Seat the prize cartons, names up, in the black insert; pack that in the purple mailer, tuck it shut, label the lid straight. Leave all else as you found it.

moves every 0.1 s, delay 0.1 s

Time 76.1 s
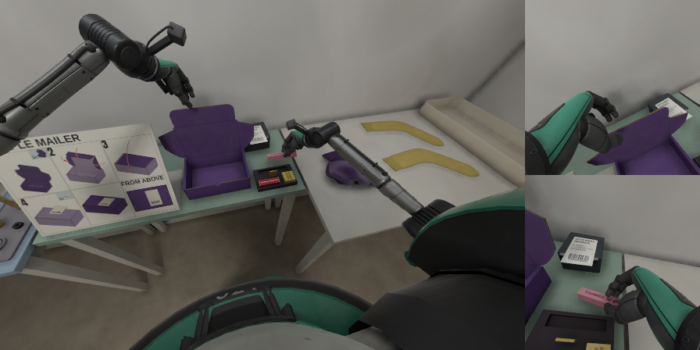C553 R521630373460592497499503600012t515534624i523559624m506563626r490543556l478542551e588589279 L446574368523596515521510403029t515475624i524432626m506431625r490460566l479461559e395552268

R483500483500487500500
R486500486500490500500
R490500490500493501500
R495500495500496501500
hold
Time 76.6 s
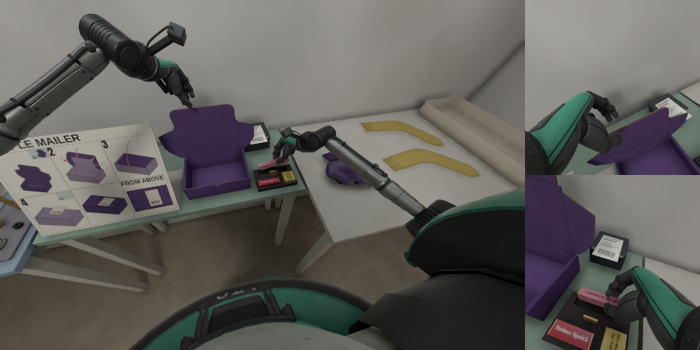C553 R513631365461591489478503598012t515534624i523559624m506563626r490543556l478542551e589588278 L446574368523596515521510403029t515475624i524432626m506431625r490460566l479461559e395552268

hold
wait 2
Rt498514495i500498499m500488494r500501500
hold
hold
R501501500499499501500
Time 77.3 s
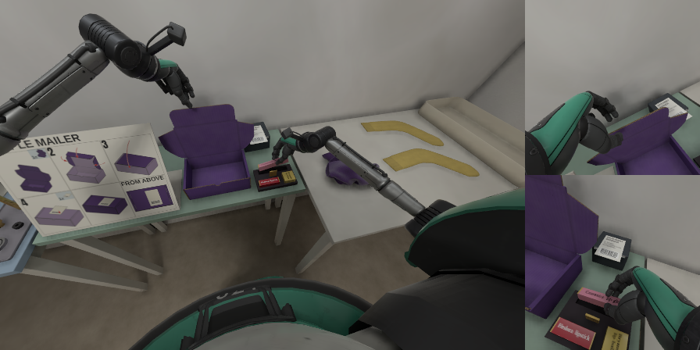C553 R513631365461591488477503597012t515534624i523559624m506563625r490543556l478542551e589588278 L446574368523596515521510403029t515475624i524432626m506431625r490460566l479461559e395552268

R501502499499499503500
R502503499499500505500
R502504499498500505500
R502504500498499505500
R501504500498499506500
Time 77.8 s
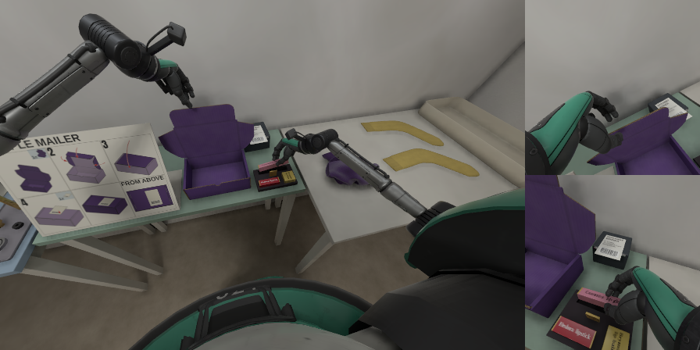C553 R513632364456588485476504597012t515534624i523559624m506563625r490543556l478542551e589589278 L446574368523596515521510403029t515475624i524432626m506431625r490460566l479461559e395552268

R501504499498499505500
R502503499499499505500
R502503499499500505500e503499499
R502504499498500505500
R501503500498499505500
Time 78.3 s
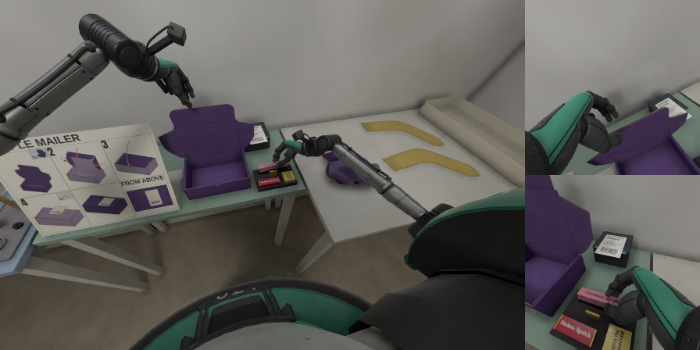C553 R514634364447583482474504596012t515534624i523559624m506563625r490543556l478542551e590589277 L446574368523596515521510403029t515475624i524432626m506431625r490460566l479461559e395552268

R501502500499499504500
R501501499
hold
hold
R500500500
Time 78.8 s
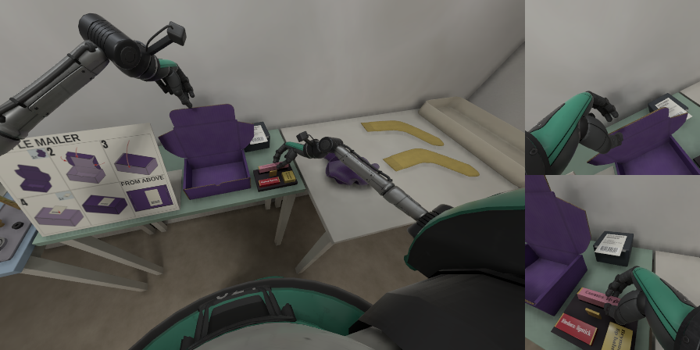C553 R514635364443580480472505596012t515534624i523559624m506563625r490543556l478542551e590589276 L446574368523596515521510403029t515475624i524432626m506431625r490460566l479461559e395552268

hold
hold
R500503500498500501500
R500506499496501501500
R500507499
R499505500i500499500
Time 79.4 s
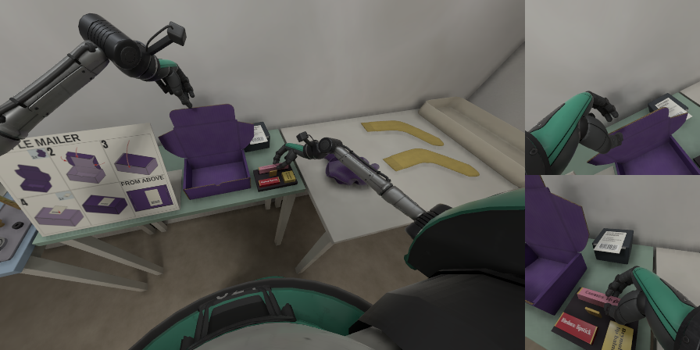C553 R514637363442579477473508596012t515534624i523559624m506563625r490543556l478542551e589590277 L446574368523596515521510403029t515475624i524432626m506431625r490460566l479461559e395552268

R498503500
R496501499
R497502499500500502500
R500502500499500504500
R501502503
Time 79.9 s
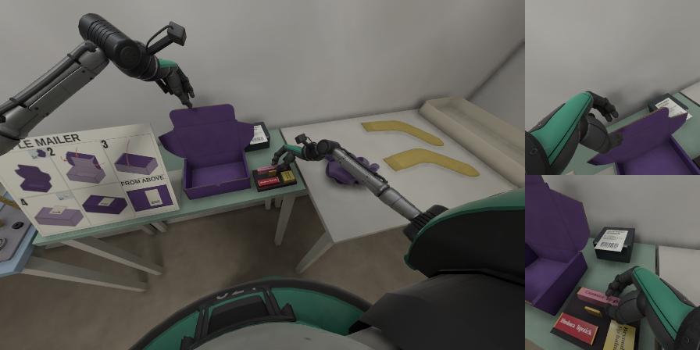C553 R513639363441577477473508596012t515534624i524559624m506563625r490543556l478542551e588590277 L446574368523596515521510403029t515475624i524432626m506431625r490460566l479461559e395552268

R500501504501500501500
R500500501506500501500
R501501498512500503500
R501502496515500504500
R501502495514500503500
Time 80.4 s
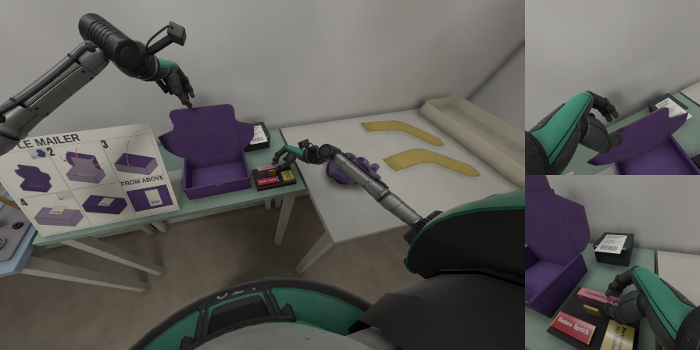C553 R513639364438577486473495596012t515534624i524559624m506563625r490543556l478542551e588592274 L446574368523596515521510403029t515475624i524432626m506431625r490460566l479461559e395552267

R500501497508500502500
R500501499503500501500
hold
R500500500
Rt498510497i500499500m499491496
Rt499504499i500499500m500497499
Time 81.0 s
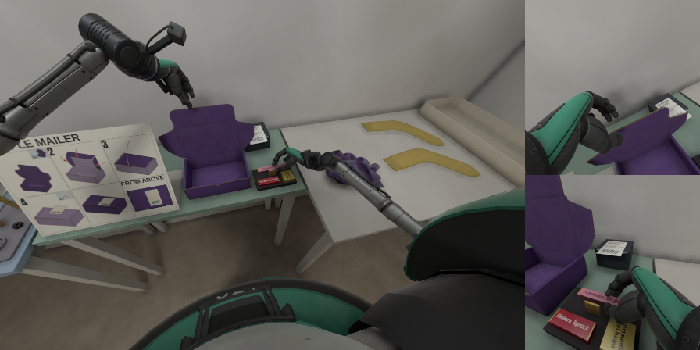C553 R513640363436576494473484595012t515534624i524559624m506563625r490543556l478542551e589594269 L446574368523596515521510403029t515475624i524432626m506431625r490460566l479461559e395552268

Rt500499500i500501500m500501500
R500500500t500499500i500502500
Rt500498500i500503500m500502500
Rt500498500i500503500m500502500
Rt500494500i500506500m500506500r500499501l500499501
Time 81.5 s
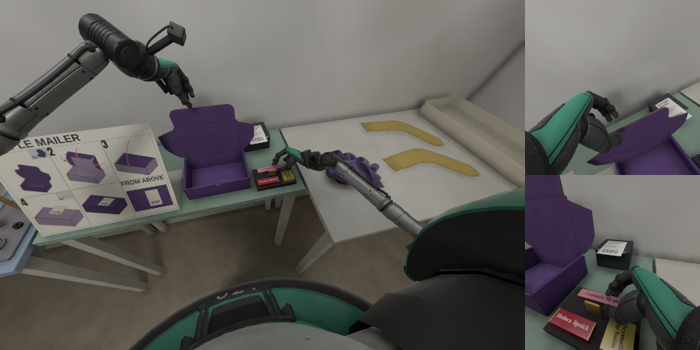C553 R513640363436576494473484595016t515532624i524561625m506565625r490543556l478542551e589594269 L446574368523596515521510403029t515475624i524432626m506431625r490460566l479461559e395552268

Rt500492500i500506501m500506500r500500503
Ri500505501m500503500r500499504l501498505
Rt499494500i500503501r500497505l501499504
Rr500498506
Rt499496500i500501500l501499503
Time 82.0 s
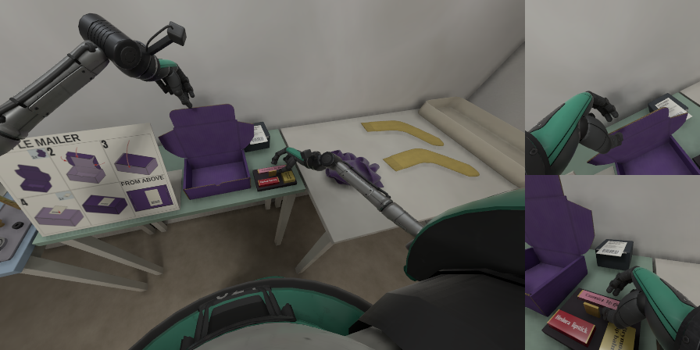C553 R513640364436576494473485595029t516525624i524568625m506570625r490542560l479540555e589594269 L446574368523596515521510403029t515475624i524432626m506431625r490460566l479461559e395552268

R500497500r500501503
R500488500r500500502l500499503
R502478504500500499500t499500500
R509473515499501493500t500502500
R515472525499502487500t500503500
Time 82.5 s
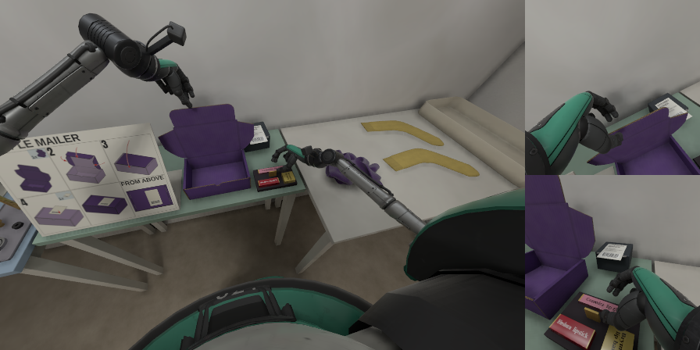C553 R514635364436577494473485595033t515521624i524569625m506570625r490540566l479538559e590592270 L446574368523596515521510403029t515475624i524432626m506431625r490460566l479461559e395552268

R513475523499502485500
R507481514498502484500
R495490495498502483500
R484499476499501484500
R478504466500501487500
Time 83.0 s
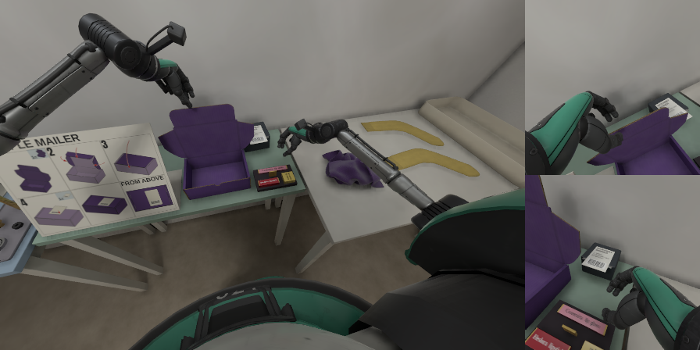C553 R519625371459591494474495596030t515524624i524569625m506570625r490540566l478538559e591585280 L446574368523596515521510403029t515475624i524432626m506431625r490460566l479461559e395552267

R478506466500501491500
R482507473499501494500
R488505481499500496500
R493503490
hold
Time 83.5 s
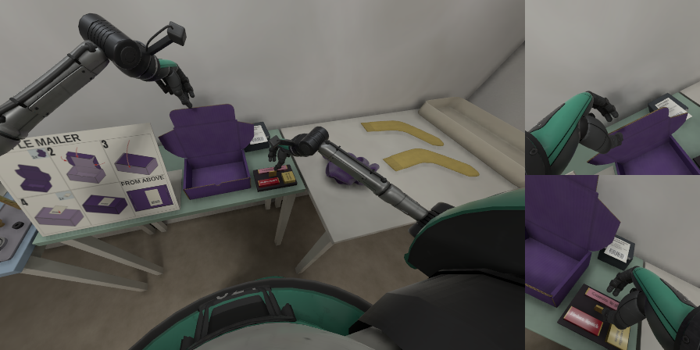C553 R510627356474596494475499597030t515524624i524569625m506570625r490540566l478538559e590589277 L446574368523596515521510403029t515475624i524432626m506431625r490460566l479461559e395552268

hold
hold
hold
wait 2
R501505498500501500500t500504500i500495500m500495500
R501511497
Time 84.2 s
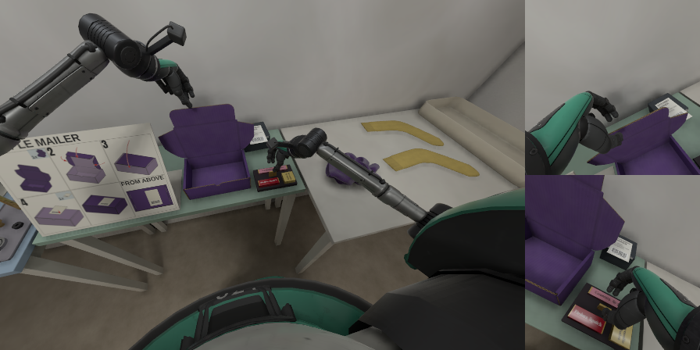C553 R509628356475597494475500597030t515524624i524569625m506570625r490540566l478538559e590589277 L446574368523596515521510403029t515475624i524432626m506431625r490460566l479461559e395552268

R501515497500501500500t500504500i500495500m500495500
R501516498t500504500i500494500m500495500
R500514498i500495500m500495500
R500510499t500503500i500494500m500495500
R500507500t500504500i500494500m500495500
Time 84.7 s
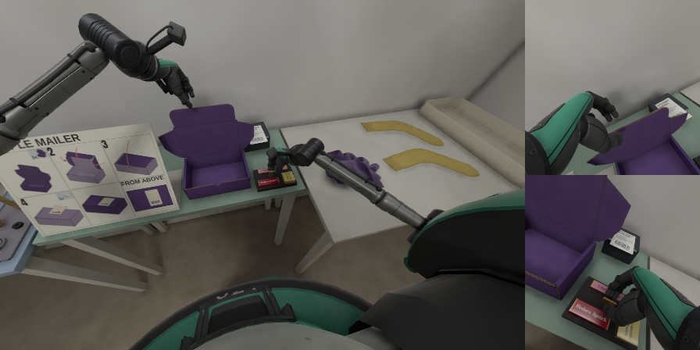C553 R509635354474596494476500597015t515530624i524560626m506561625r490540566l478538559e589591274 L446574368523596515521510403029t515475624i524432626m506431625r490460566l479461559e395552268

R500504500t500504500i500494500m500495500
Rt500504500i500494500m500495500
Rt500504500i500495500m500495500
Rt500504500i500499499m500495500
Rt500504500
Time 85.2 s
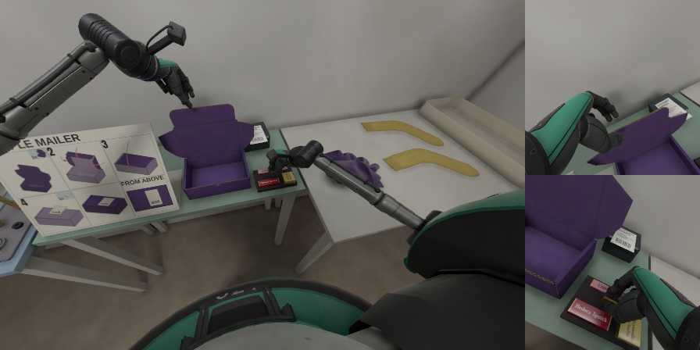C553 R509637355474596494476500597003t515536624i524553626m506554626r490540566l478538559e589591274 L446574368523596515521510403029t515475624i524432626m506431625r490460566l479461559e395552268

Rt500504499i499495499m500498499
Rt501512496i498491498m499495497r500500498l501501499
Rt502519492i497487495m499491494r500500497l501501497
R500499500t502520491i496487494m499490494
R500493500t502522491m499490495r500500497l501500497
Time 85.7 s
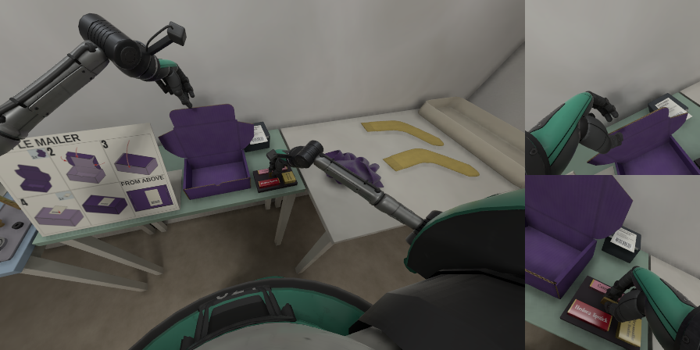C553 R509637354474596494476500597000t515537624i524550626m506552625r490540564l479539557e589591274 L446574368523596515521510403029t515475624i524432626m506431625r490460566l479461559e395552268

R500486500i497489496r500500497
R500481500l500500498
R500479500t504521492r500500497l500500498
R500482500
R500487500r500501497l500501498
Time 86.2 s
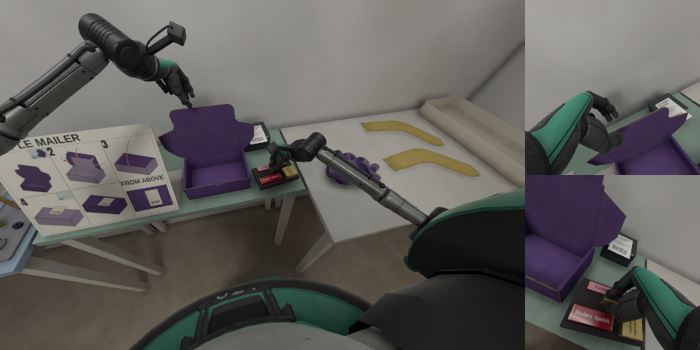C553 R509629354474597494476499597000t514537624i525549625m505552625r490540560l479539554e590590275 L446574368523596515521510403029t515475624i524432626m506431625r490460566l479461559e395552268

R500493500
hold
Rr500501499l500501499
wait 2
R499488503t504522491i495490496r499501499l500501499
R498476506
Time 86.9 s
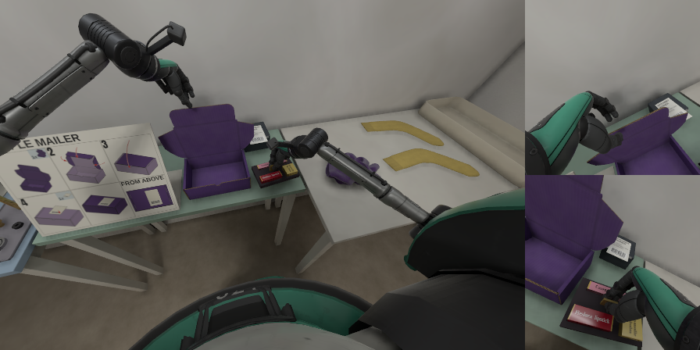C553 R509626354475597494476500597000t514537624i525548625m505552625r490542557l478541551e590589276 L446574368523596515521510403029t515475624i524432626m506431625r490460566l479461559e395552268

R491466506500500499500
R481463504500500498500
R469467500501500498500
R459476495501499498500
R454485492501499497500
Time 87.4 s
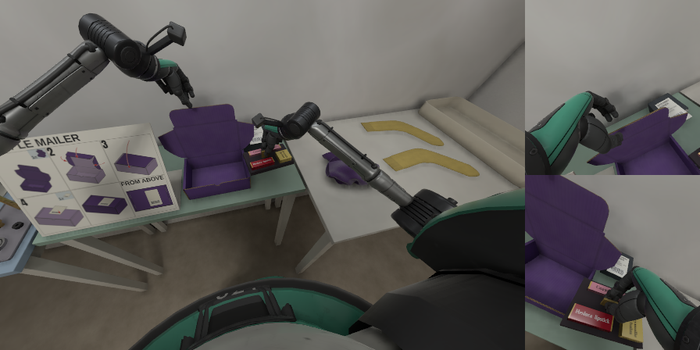C553 R499609356476597495477499597000t514537624i523549625m505552625r489542556l478542551e584588284 L446574368523596515521510403029t515475624i524432626m506431625r490460566l479461559e395552268

R452492490501499497500
R452497490501500498500
R452500491501501498500
R454503494501503499500e462499509
R456506498501504500500e463497507
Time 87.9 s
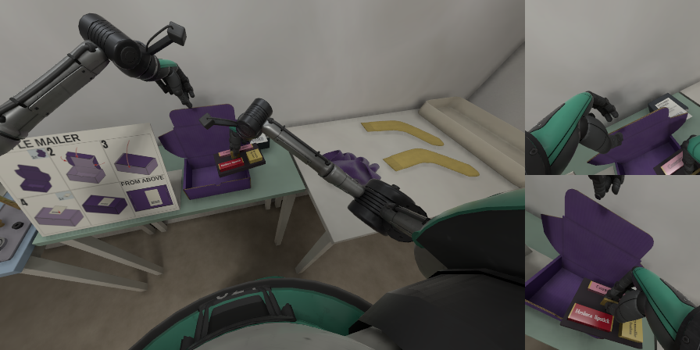C553 R473607351481598496477499597000t514537624i523549625m505552625r489542556l478542551e562589292 L446574368523596515521510403029t515475624i524432626m506431625r490460566l479461559e395552268

R459509503500506501500
R464512507499507502500
R474512509500507502500
R483509509500506502500t505522491m501489494
R492505506500504502500
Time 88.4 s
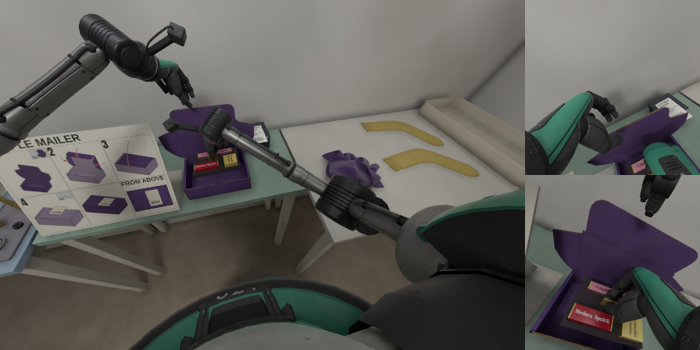C553 R454613354479598498488499599000t514537624i523549625m505552625r489542556l478542551e544588294 L446574368523596515521510403029t515475624i524432626m506431625r490460566l479461559e395552268

hold
Rm497491495
hold
hold
Rm498490494
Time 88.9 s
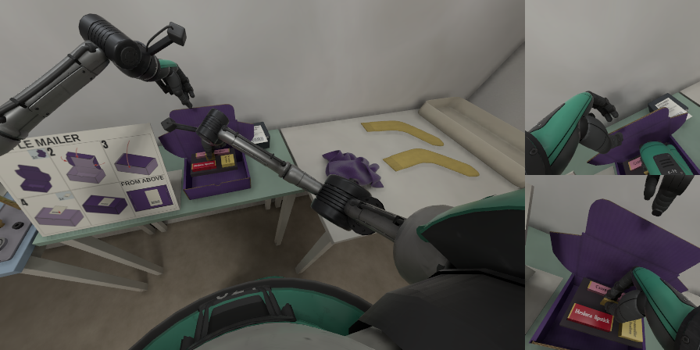C553 R453613356477597498490499600000t514537624i523549625m507552625r489542556l478542551e541587294 L446574368523596515521510403029t515475624i524432626m506431625r490460566l479461559e395552268

hold
hold
R500507503501499500500
R499516505501498500500
R500523504
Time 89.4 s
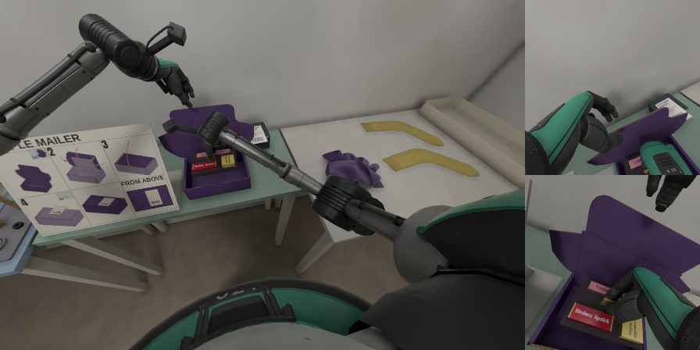C553 R453616357477597499489499599000t514537624i523549625m505551625r489542556l478542551e541588294 L446574368523596515521510403029t515475624i524432626m506431625r490460566l479461559e395552268

R500525501
R500526500
R500526499
R501523499
R501519499
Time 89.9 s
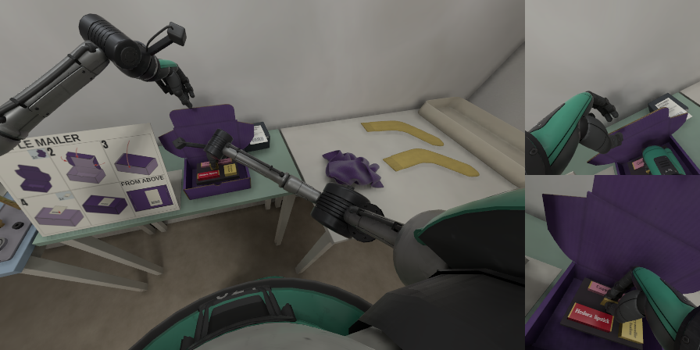C553 R452630357477597499488499599000t514537624i523549625m505551625r489542556l478542551e541590291 L446574368523596515521510403029t515475624i524432626m506431625r490460566l479461559e395552268

R500514500
R500510500e501500500
hold
hold
R500500500t505523491i498490496
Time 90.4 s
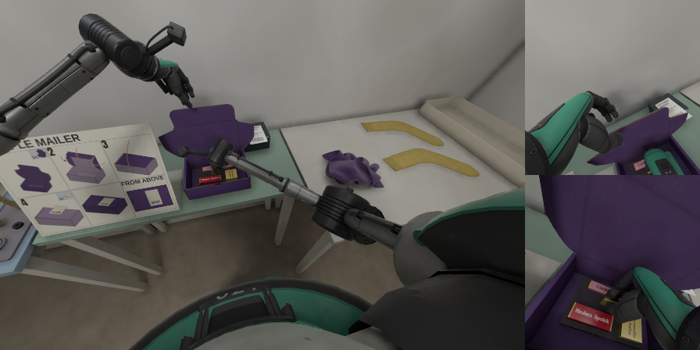C553 R452636357477597499488498599000t514537624i524549625m505551625r489542556l478542551e541591290 L446574368523596515521510403029t515475624i524432626m506431625r490460566l479461559e395552268

hold
Rt504517494i498493497m500492496
Rt501506498i499498499m500497498
Rt499500500i499501500m500501500
Rt500499500i499502501m500502500
Rt500499499i500505501m500502500
Rt500499499m500503500
Rt501495500i500508500m500507500r500499501l500499501
Rt501490500i500518499m500512500r501497503
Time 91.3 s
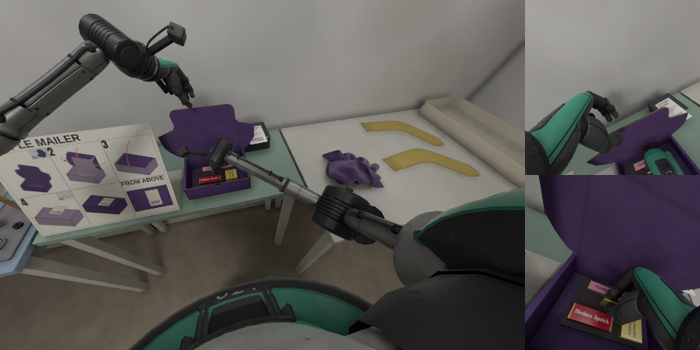C553 R452636357477597499488498599004t514534624i523550626m505554625r489542556l478542551e541591290 L446574368523596515521510403029t515475624i524432626m506431625r490460566l479461559e395552268

Rt501490500i500518499m501513500r500499506l501498505
Rt501495500i500512499r500499505l501499503
Rl501499506
Rr500500502
Rr500500502l500499504
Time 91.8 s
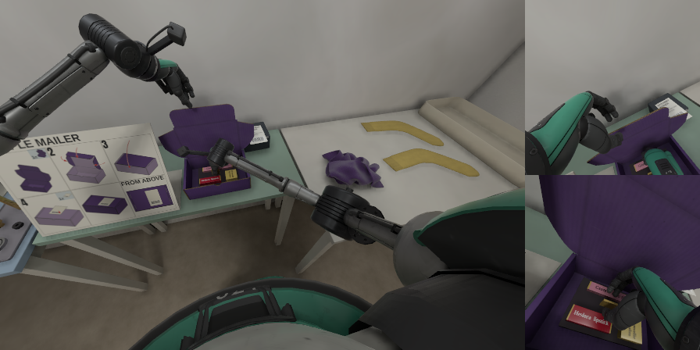C553 R452636357477597499488498599029t515525624i523569625m506568625r490540562l478540555e541591290 L446574368523596515521510403029t515475624i524432626m506431625r490460566l479461559e395552268

Rr500500502l500500502
R500497500r500500502
R500487500r500500502l501500501
R501476499t500501500
R502465494501500501500
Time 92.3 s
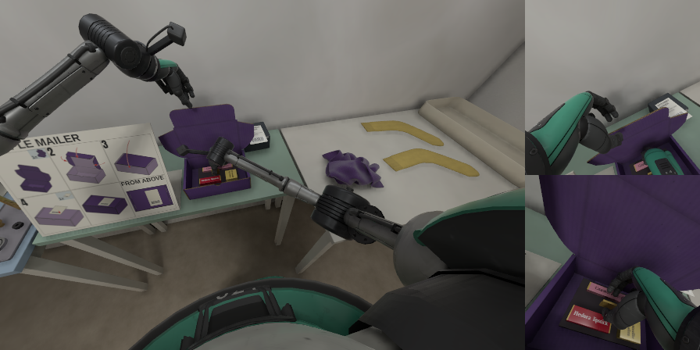C553 R452634357477597499488498599029t515524624i523569625m506569625r490540565l478539559e541591290 L446574368523596515521510403029t515475624i524432626m506431625r490460566l479461559e395552268

R503460487502499502500
R507470478506496505500
R512485471510493509500e539514486
R521497471511492510500
R530503475511493510500
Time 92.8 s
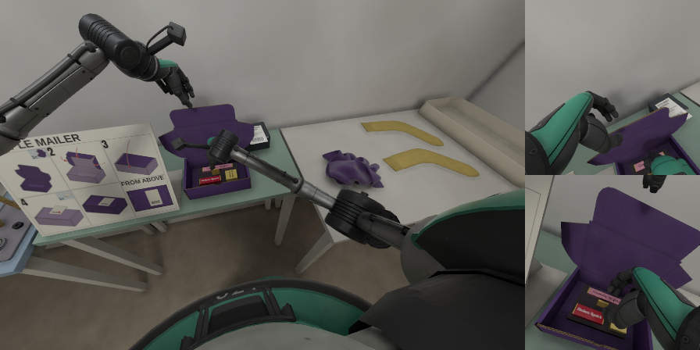C553 R456618349469595507484488598028t515525624i523569625m506569625r490540566l479539560e552594288 L446574368523596515521510403029t515475624i524432626m506431625r490460566l479461559e395552268

R537505482511494509500
R539505488509495508500
R533504492506496505500
R524503496504497503500
R512502498
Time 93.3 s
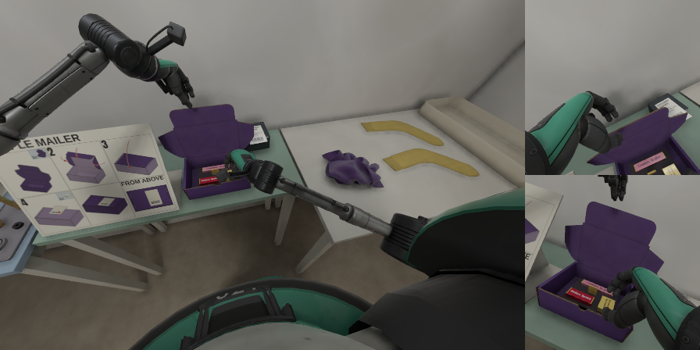C553 R473619340454587519477468592028t515525624i523569625m506569625r490540566l479539560e579596275 L446574368523596515521510403029t515475624i524432626m506431625r490460566l479461559e395552268

R504501500501500501500
hold
hold
hold
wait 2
R500504498t500504500i501497500m500496500 L500504500t500495500i500506500m500505500
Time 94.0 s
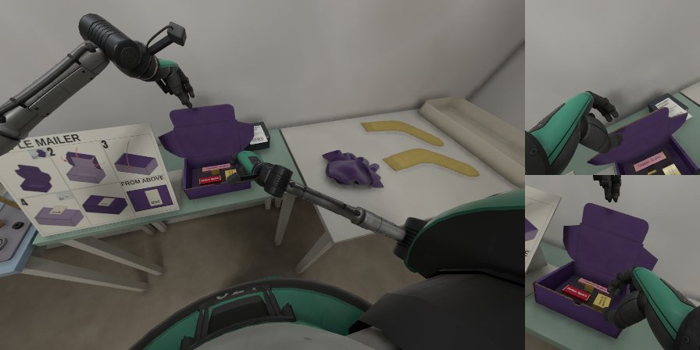C553 R476620340453586520477466591028t515525624i523569625m506569625r490540566l479539560e583595273 L446574368523596515521510403029t515475624i524432626m506431625r490460566l479461559e395552268

R500510496 L500508500
R501515496m500496500e501502496 L500513499500499500500t500495500i500506500
R501518498t500503500i500497500m500495500e500502496 L500516499t500496500i500506500m500505500
R500518499t500503500e498503495 L500517500t500496500i500506500m500505500
R500516499t500503500i500497500m500495500 L500514500t500496500i500506500m500505500
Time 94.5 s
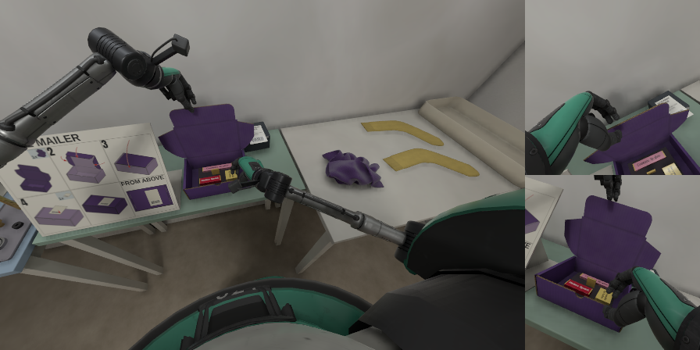C553 R476626339453586520477466591020t515530624i524565625m506564625r490540566l479539560e583596271 L446579368523596515522510403017t515469624i524439626m506437625r490460566l479461559e395554267

R500510500t500503500i500497500m500495500 L500510500t500495500i500506500m500505500
R500504500t500503500i500497500m500495500 L500505500t500495500i500507500m500505500
R500502500t499503500i500497500m500495500 Lt500495500m500505500
Rt499503500i500497500m500495500 L500501500t500495500m500505500
Rt500503500i500497500m500495500 Lt500499500i499504499m501500500
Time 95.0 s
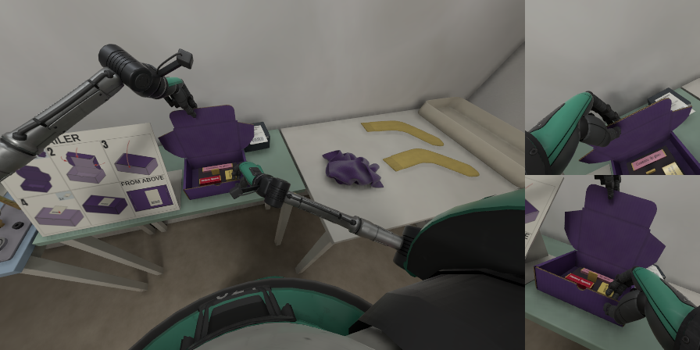C553 R476631339453586520477466591009t515534624i524561625m506556625r490540566l479539560e582597269 L446584368523596515522510403002t515463625i524447627m506445625r490460566l479461559e395556266

R501501500t500504500i500497500m500496500 L501501499t501487495i497510496m500505497r500500499l500500499
R507501500t500504500i500496500m500500499 L507501500t503474488i496516493m499510493r500500497l501500497
R514500500t500504500 L513501500t504466482i494519491m498514491
R519499500t500499500i500496500 L519500500r500500497l501499497
R522499500t500506498i499498499m500496499l500500499 L522500500m498512493r500500497l501499497
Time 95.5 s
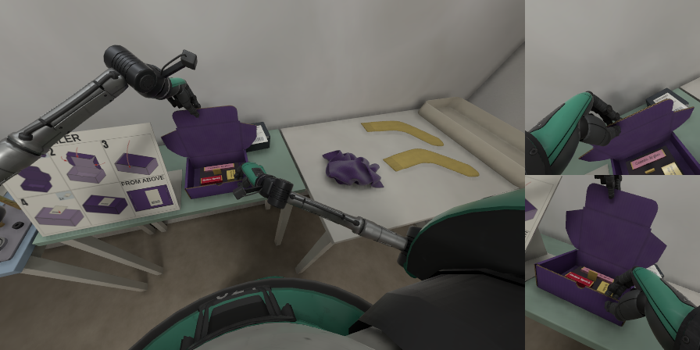C553 R479631339453586520476466591002t515538624i524557625m506554625r490540566l479539560e585597269 L449584368523596515522510403000t516461624i528450626m507449624r490460564l479461557e397557267

R523499500t502519492i498491496m499490495r500501498l500500498 L524500501i491519491
R523500501t504531485i497487494m499485492r500500497l500500497 L523500501r500500497l500500498e510498509
R522499501t504532483i497485493m498484491 L522500500
R522499501i496485493r500500497l501501497 L522500500r500499497l500500498
R523499500t503530484r500500497 L523500500
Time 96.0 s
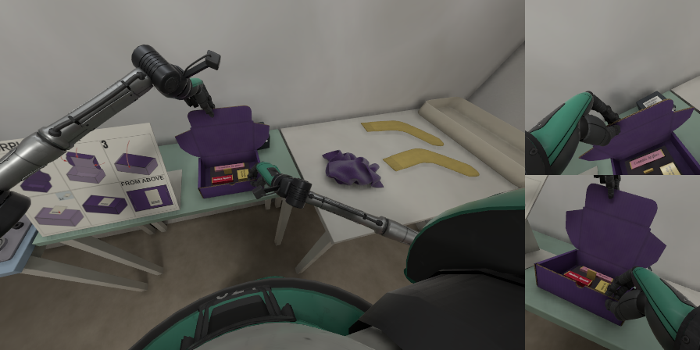C553 R491631339453586520476466591000t516541623i524555625m504552625r490540563l479539557e595591266 L461584369523596515522510403000t516460624i525449626m509448624r490460560l479460554e402557272

R522499500l501501498e518485497 L523500500
R520499501t502529485m497484490r500500497l500500498e516486498 L520500500t504467483r500499498l500499499
R517499501e512489497 L517500500501500501500
R510499500r500501497l500500498e507494498 L510501498505500501500
Re502498500 L504501496509500502500r499499499l500499499
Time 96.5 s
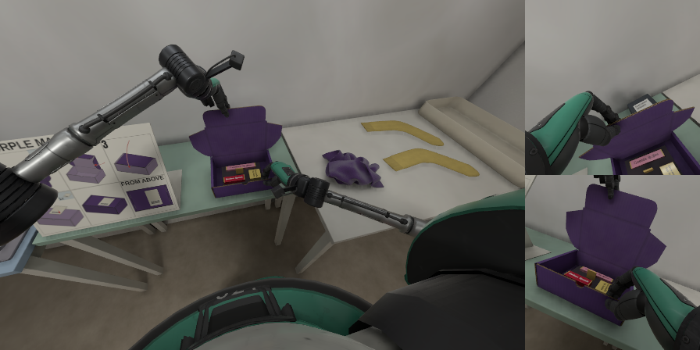C553 R502631339453586520476466591000t516542623i522555625m507552625r490540559l479540554e603584264 L472584369523596516522511403000t516460624i525449626m508448624r490459557l479459552e408557276

Rr500501498l500501498 L501501493513500503500
L501502492515500504500
L501503491516500504500
Rm498483490r500501499l500501499 L501504491517500504500
L501505491518500505500e492513487
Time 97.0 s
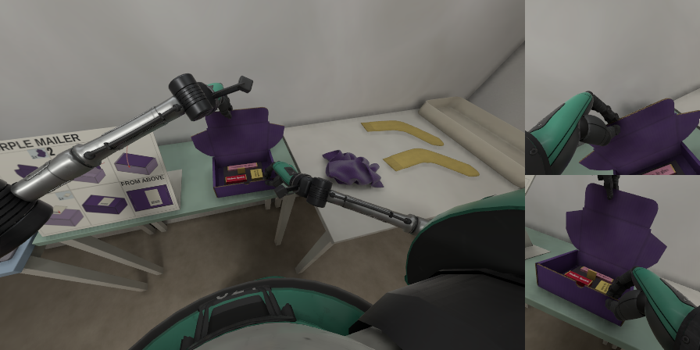C553 R503631339453586520476466591000t516542623i522555625m506552625r490541557l478541552e604583264 L473584366517591539521535409000t516460624i525449626m509448624r490458556l478458551e404562271

L501506491519500505500e494513488
L501508492518500505500
R500500500 L502509492518500504500
Rt501528485r499501500 L501511492518500504500
L501512493518500505500
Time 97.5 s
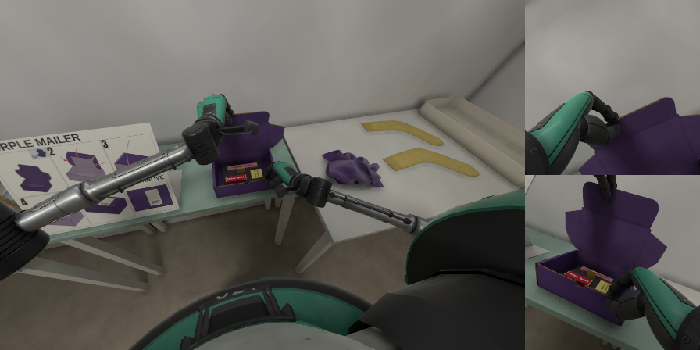C553 R503631339453586520476466591000t516542623i522555625m507552625r490542556l478542551e604583264 L474585362511574567517565426000t516460624i525448626m509448624r490458556l478458551e401570265

L501513495517500505500
L501514495516500505500e504513492
L501515496515500504500e505510494
L501514497514500504500e506510496
L501514497512500504500t504469484i493522490m496515492r500499500
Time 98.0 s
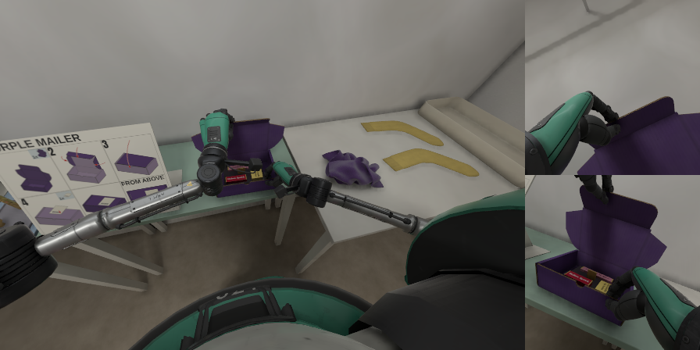C553 R503631339453586520476466591000t516542623i522555625m507552625r490543556l478542551e604584264 L475588359507550587512586450000t517459624i525448626m509447624r490458556l478458551e402578260

Rt501528486m498482489 L501514498510500503500
L500512500508500502500
L500510500505500502500
L500507501502500501500
hold
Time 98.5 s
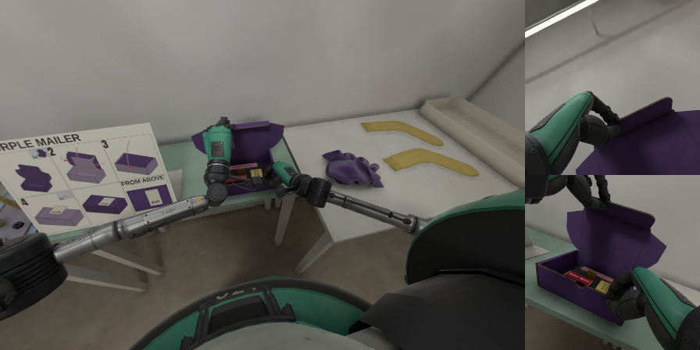C553 R503631339453586520476466591000t515542623i522555625m505552625r490543556l478542551e604584264 L475592358505533594508594466000t516459624i524448626m507448624r490457556l478458551e405581259

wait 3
R501500501
hold
hold
R501500501t500527486 L500506500t502483493i497511496m499507496
L500509498t500499500i500499500m500501500
L500513496t500501500m500499500
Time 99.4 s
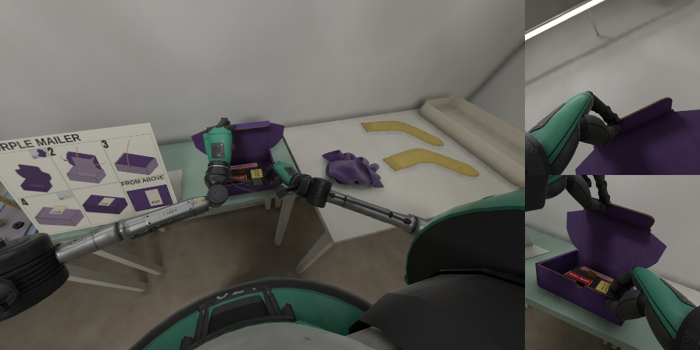C553 R503631339453586520476466591000t515542623i522555625m505552625r490543556l478542551e604583264 L476592357506532594508594467000t516460624i524448626m507447624r490457556l478458551e405581258

L500516496t500501500i500498501m500499500
L500517497t500501499i500497500m500498499
L500518498t500502499i500497500m500498499
L499518500t500508500i499490498m500493499r500501504l500501503
L499517502t500514501i499489497m500487500
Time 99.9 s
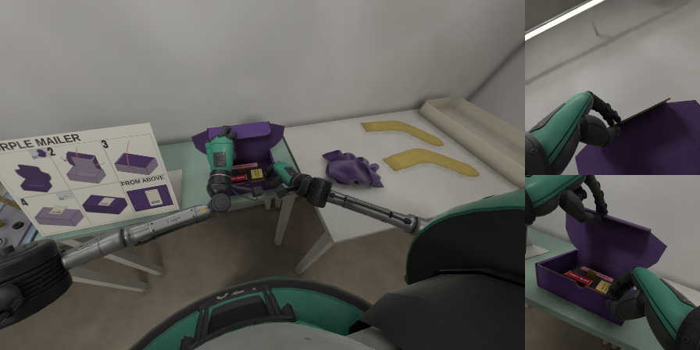C553 R503631339453586520476466591000t514542623i522555625m505552625r490543556l478542551e604583264 L476599355506533594508594467005t515462624i524443627m507441625r490457556l478458551e406584257

L499517504t500511501i499486497m499488500r500502507l501502506
Ri499486494m499482488 L498516506t500506500i499489497m498493499r500500504l501501503e506501504
L497514507r500499503
L497512508m499505499r500500502l500500502
L497510507499499500500i500503501m499509498
